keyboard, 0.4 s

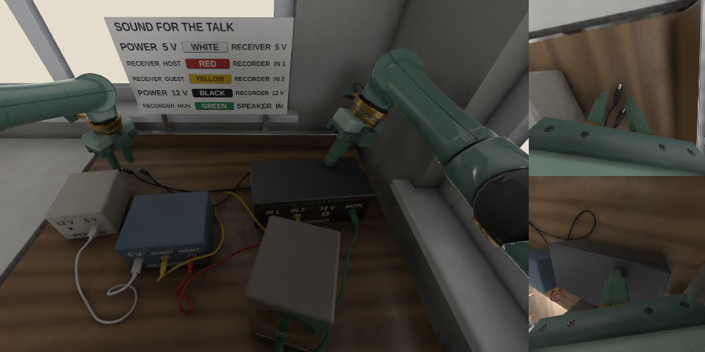R 155 373 432, -39 92 -5, 83 38 40, 0. L -389 445 502, -13 99 6, 41 0 91, 32. Base. Head 13 45. Camera 1263, 0 70 71, 100 0 0

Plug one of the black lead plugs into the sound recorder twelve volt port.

L> d2 f2 x3
